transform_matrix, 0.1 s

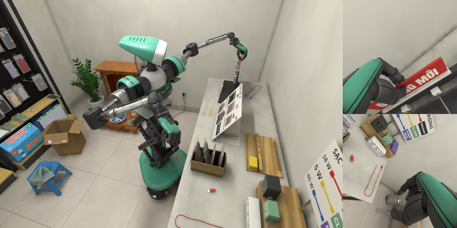R 496 -352 1217, 11 -45 -89, 98 20 1, 19, tips 15 23 124, 15 71 126, 6 43 74, -10 40 66, -21 39 59. L 303 770 1203, 5 6 -100, -93 -37 -7, 0, tips 15 -38 124, 23 -53 125, 7 -53 125, -10 -43 56, -22 -41 51. Base. Camera 874 -711 1828, -54 55 -63, 74 67 -5
right matrix: -0.171 0.980 0.105 0.496 0.869 0.201 -0.453 -0.352 -0.465 0.014 -0.885 1.217; gripper: 0.019; thumb: 0.015 0.023 0.124; index: 0.015 0.071 0.126; middle: 0.006 0.043 0.074; ring: -0.010 0.040 0.066; little: -0.021 0.039 0.059
left matrix: 0.369 -0.928 0.049 0.303 -0.929 -0.366 0.056 0.770 -0.034 -0.067 -0.997 1.203; gripper: 0.000; thumb: 0.015 -0.038 0.124; index: 0.023 -0.053 0.125; middle: 0.007 -0.053 0.125; ring: -0.010 -0.043 0.056; little: -0.022 -0.041 0.051
base: 0.000 0.000 0.000

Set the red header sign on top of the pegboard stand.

right matrix: -0.171 0.980 0.105 0.496 0.869 0.200 -0.452 -0.353 -0.464 0.014 -0.886 1.217; middle: 0.006 0.044 0.074; ring: -0.010 0.041 0.065
left matrix: 0.368 -0.929 0.049 0.303 -0.929 -0.365 0.056 0.770 -0.034 -0.066 -0.997 1.200; thumb: 0.016 -0.051 0.120; index: 0.022 -0.047 0.124; middle: 0.006 -0.045 0.122; ring: -0.010 -0.044 0.055; little: -0.021 -0.041 0.052
